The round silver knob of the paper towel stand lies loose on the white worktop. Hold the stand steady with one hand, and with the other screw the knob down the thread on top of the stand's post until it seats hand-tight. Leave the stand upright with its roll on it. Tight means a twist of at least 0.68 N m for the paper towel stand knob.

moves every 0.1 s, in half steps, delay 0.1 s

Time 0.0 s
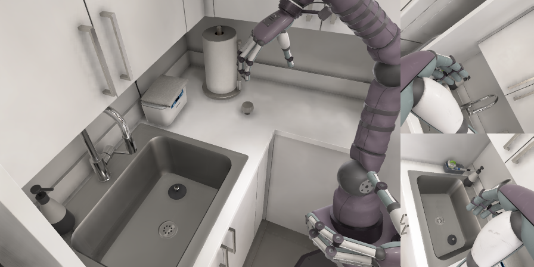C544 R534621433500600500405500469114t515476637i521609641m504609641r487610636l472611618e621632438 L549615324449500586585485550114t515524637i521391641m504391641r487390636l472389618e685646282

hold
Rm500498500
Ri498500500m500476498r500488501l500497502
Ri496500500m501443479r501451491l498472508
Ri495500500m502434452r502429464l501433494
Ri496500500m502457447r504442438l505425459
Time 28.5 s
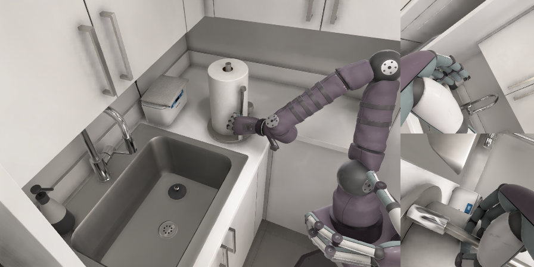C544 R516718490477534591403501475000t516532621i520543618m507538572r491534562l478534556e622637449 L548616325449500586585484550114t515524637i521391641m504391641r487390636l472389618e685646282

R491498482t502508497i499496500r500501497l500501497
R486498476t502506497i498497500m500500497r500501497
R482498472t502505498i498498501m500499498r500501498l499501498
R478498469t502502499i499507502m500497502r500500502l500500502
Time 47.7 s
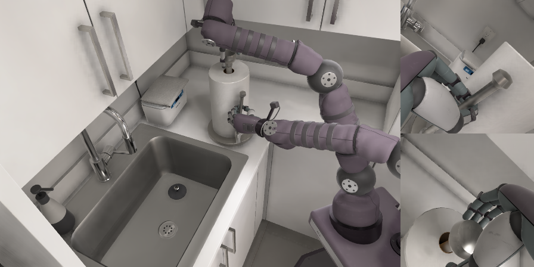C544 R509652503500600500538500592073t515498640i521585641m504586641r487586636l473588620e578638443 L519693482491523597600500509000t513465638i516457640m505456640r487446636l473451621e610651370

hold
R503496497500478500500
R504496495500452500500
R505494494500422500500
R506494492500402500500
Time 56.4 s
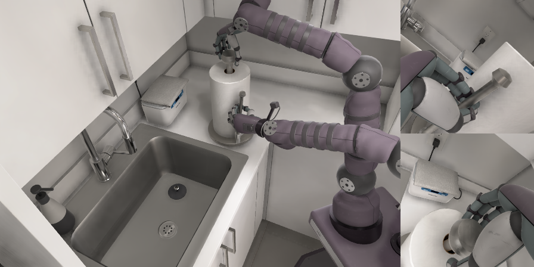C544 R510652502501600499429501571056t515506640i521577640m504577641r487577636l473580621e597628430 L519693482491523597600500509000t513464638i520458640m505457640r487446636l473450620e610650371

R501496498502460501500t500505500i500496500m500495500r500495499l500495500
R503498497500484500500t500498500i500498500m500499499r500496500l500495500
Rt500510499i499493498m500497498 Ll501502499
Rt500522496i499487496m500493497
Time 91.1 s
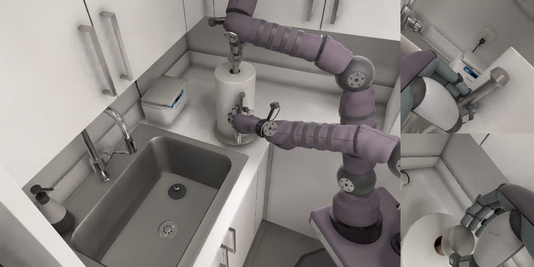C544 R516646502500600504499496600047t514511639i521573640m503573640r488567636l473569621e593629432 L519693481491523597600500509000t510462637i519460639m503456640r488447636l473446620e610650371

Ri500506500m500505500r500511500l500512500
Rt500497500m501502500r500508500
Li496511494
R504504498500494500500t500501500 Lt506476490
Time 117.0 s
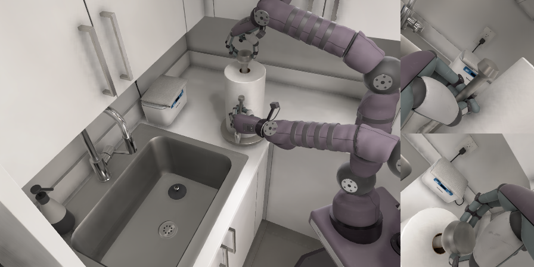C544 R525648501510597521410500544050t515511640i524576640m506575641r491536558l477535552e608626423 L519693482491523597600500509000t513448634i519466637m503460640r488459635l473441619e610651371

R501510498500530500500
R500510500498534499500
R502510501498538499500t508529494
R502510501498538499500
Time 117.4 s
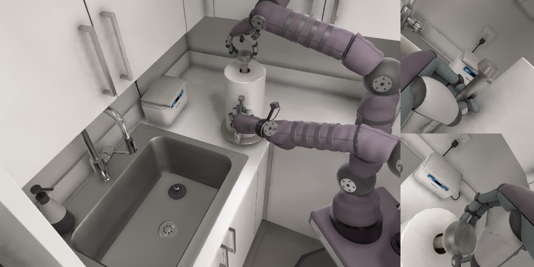C544 R524649501512597519417499555049t509511639i524575640m507575640r490537557l477535552e607626421 L519693482491523597600501509000t513448634i519466637m503460640r488459635l473441619e610651371

R504510501498530499500t513529494
R503508500498520499500
Rt515529494
hold
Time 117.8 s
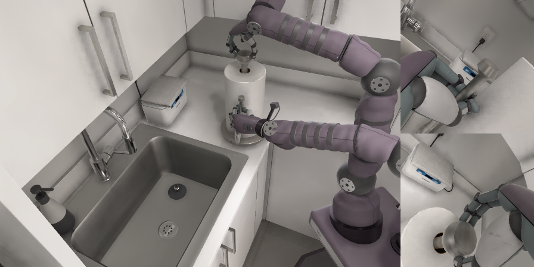C544 R525649501514597517426499567049t507511639i525575640m507575640r490537557l477535552e605626421 L519693482491523597600501509000t513448634i519466637m503460640r488459635l473441619e610651371

Rt517529494m498484495
hold
Rt519529494
R503508497498510499500
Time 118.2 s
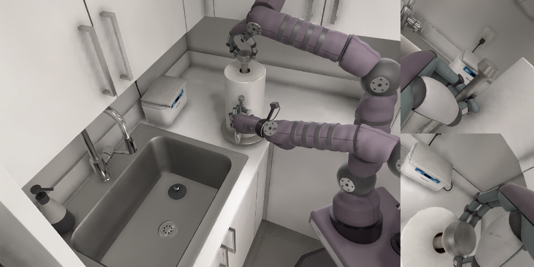C544 R525649501514597517426499568048t508511639i525575640m505574640r490537557l477535552e605626421 L519693482491523597600501509000t513448634i519466637m503460640r488459635l473441619e610651371

R501508498498518499500
R500510497498520499500t519530494i496485497m500485496
hold
R501510498
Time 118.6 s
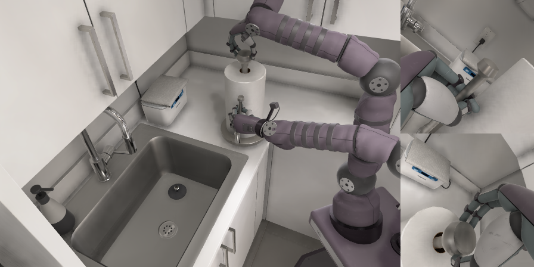C544 R525649501516597516430499572049t511511639i525575640m505574640r490537557l477535552e605626421 L518693482491523597600501509000t513448634i519466637m503460640r488459635l473440620e610651371

hold
hold
R501498498500500500500t517530493
hold
hold
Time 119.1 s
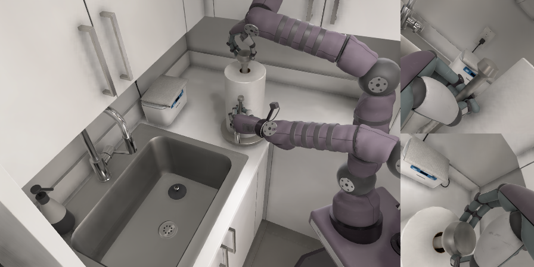C544 R525649501516597516431500572049t513510639i524575640m505574640r490537557l477535552e604626421 L518693482491523597600501509000t513448634i519466637m503460640r488459635l473440620e610651371

hold
hold
R500498497500500500500
hold
Lt510494497i500508496
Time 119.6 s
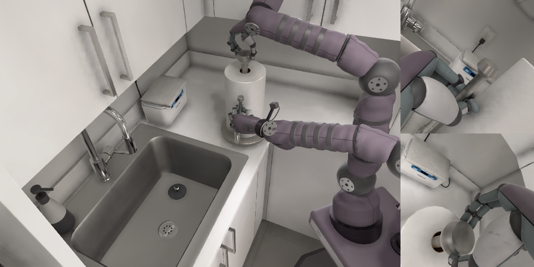C544 R525648502516597516430500571049t516510640i523575640m505573640r490537557l477535552e604626421 L518693482491523597600501509000t513448634i519466637m503460640r488459635l473440620e610651371

R500498497 Li501508497
Lt509494496
Rt511530493i498486497m500487495
Lt510492496i502507498m501506497l501504499
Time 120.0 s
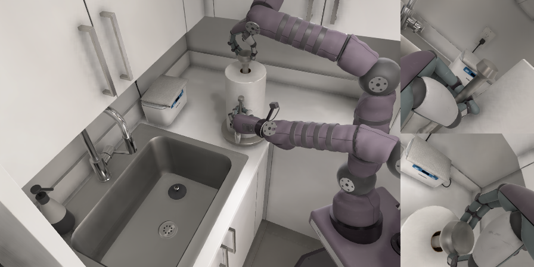C544 R526648501517597516429501570049t517510640i523575640m505573640r490537557l477535552e604626421 L518693482491523597600500509000t511449633i517468636m502459640r488460634l473442619e609651371

Rt510528495 Lt506492496m501505497
Rt505514498i499494499m500494498 Lt502496497i505503502m500501500r501500500l500502499
Rt501500500i500501500m500501500 Lt496499496i505501503m499498501l499499500
Rt500498500i500503500m500503500 Lt494501496i504498503m498495502r500497500l499497500
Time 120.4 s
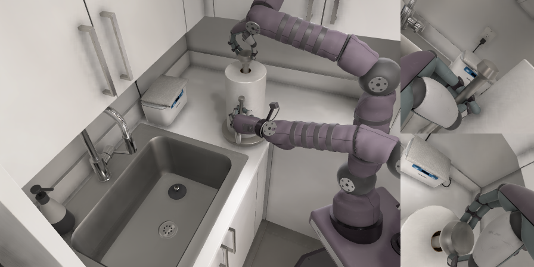C544 R526648502517597516429500571050t516509640i523575640m506573640r490537557l477535552e604626421 L518694481491523597600500509000t513450632i520467640m502461640r489461634l473443619e609650370

R495500496t501497500i500505500m500505500 Lt493503497i499501500m498492502r500496500l500496501
Rt501489499i500511500m500512500r500498504l500499503 Lt494515502i496491499m498481502r499485501l501489501
Rt501486499i501510500m500512500r501497507l501498505 Lt497524504i496475498m499485502r498481502l500491501
Rt500490499r501496508l501498505 Lt498533506i497466499m501489501r499484502l500495501
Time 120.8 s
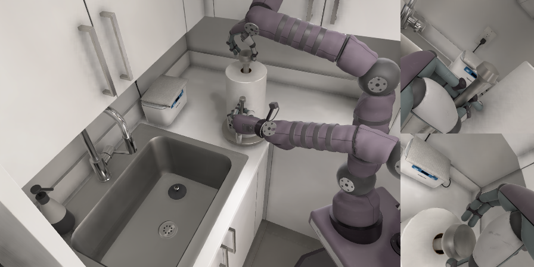C544 R525649501516597516430500571068t516500640i523584640m506582640r490535560l477535554e604626421 L518693481491523597600500509000t509459631i521461642m500448642r488450634l473434620e609650370

Rt499498500m501504500r500499507l501499506 Lt503527504i500477501m501492501
Rt499502500r500499505l500499505 Lt506514504i503496502l500504500
Rr500500504l500499504 Lt508507504i503506501m501496499r500499500
Rt500501500l500499502 Lt509502504r500499500
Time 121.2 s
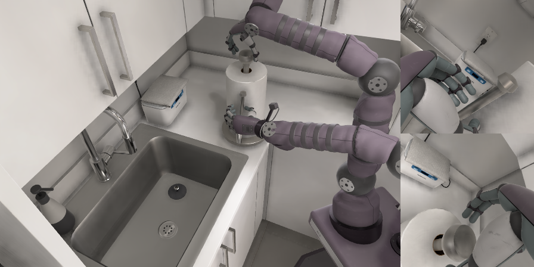C544 R525648501516597516430500571078t515495639i524588640m506588640r491532568l478533561e604626421 L518694481491523597600500509035t510487637i522435643m502438643r488439636l473434621e609650370

R503498500 Lt510500503i500502499m501500499
Lt509498502i499500499m501500499
Lt508497501i499500499
Lt506497500
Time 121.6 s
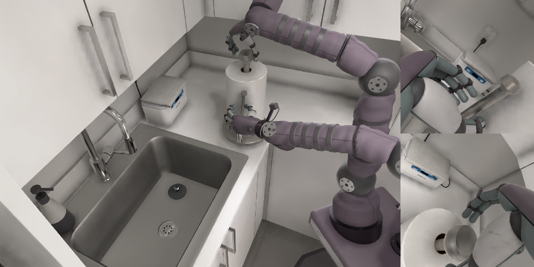C544 R525648501516597516430500571077t515496639i524588640m507588640r491532570l478532562e604626421 L518694481491523597600500509031t517484640i522439642m503438641r487438636l472435620e609650370

Lt504499501i500499499r500499500l500499500
R501502498501502498500 L503496500t502500501
R501506496501506498500 L499494494t501502501i499498499m501499500r500498500l500498500
R498506496503508497500 L497494487t500503501i499498500m501498500
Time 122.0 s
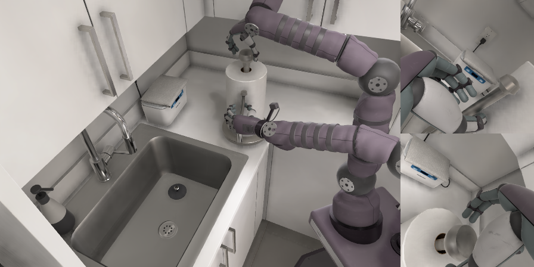C544 R525649501517597516430500572077t515496639i524588640m507588640r491532570l478532562e604626421 L518694481491523597600500509029t520482641i522438641m503438641r487437636l472434620e610650370

R499502494504508495500 L499494479t499502500i499499500m500499500
R499496494505504494500 L503494461t497504500i500496500m500496500r500496500l500496500
L505492440t496496499i500499500m500500499r500499500l500499500
L511490411498500499500t496502499i500494500m500494500r500494500l500494500
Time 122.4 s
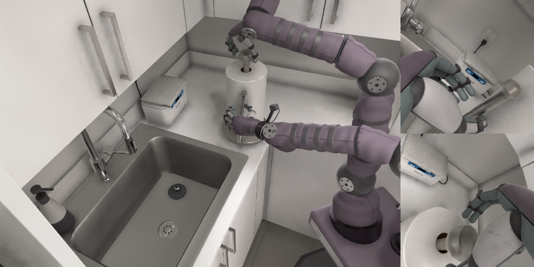C544 R525649501520596517433500574077t515496639i524588640m507588640r491532570l478532562e603626421 L518693478491523597600500509036t518485641i521435641m504435641r487434636l472431620e610649369

R501496498503500500500 L517486385497498497500i500495500m500495500
L529496369490494497500
L543512365483490496500
L550524376477490497500
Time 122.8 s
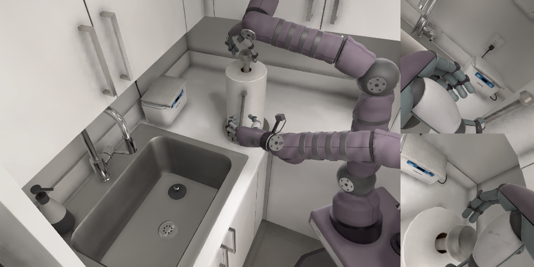C544 R524649501520596519433500574077t515496639i524588640m507588640r491532570l478532562e603626421 L520692460490525596599499511042t515487640i521430641m504430641r487429636l472427620e615641361

L547530391476492498500
L535526413480494499500
L526522433484496500500e525480463
L517514454490496500500
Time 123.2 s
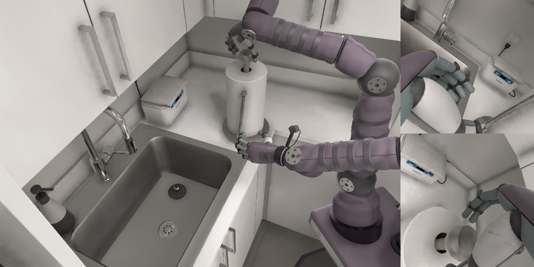C544 R525649501520596519433500574077t515496639i524588640m507588640r491532570l478532562e603626421 L527697444486536592599500516042t515487640i521430641m504430641r487429636l472427620e624634352

hold
hold
hold
hold
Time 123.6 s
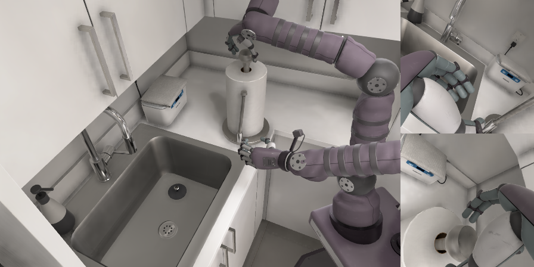C544 R524649501520596519433500574077t515496639i524588640m507588640r491532570l478532562e603626421 L528698440484540591599500517042t515487640i521430641m504430641r487429636l472427620e626632349

R507502498501500498500t500501500i500499500 L501500498
R511504499503500497500t500507501i500496501m500496500r500500499l500500499
R513508500504500495500t500503500i500498500m500497500r500499500l500500501
R512512502t500508500i500496500m500496499r500500499l500500499
R508514499503500497500t500498500i500501500m500501500r500500501l500500501
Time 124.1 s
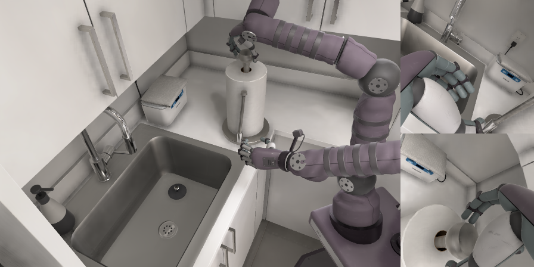C544 R526650501522596520433500574070t515500640i524585640m506585640r491532570l478532562e604626421 L528698440484540590599500517042t515487640i521430641m504430641r487429636l472427620e626632349

R506514499m500501500
R504510498501500498500
hold
hold
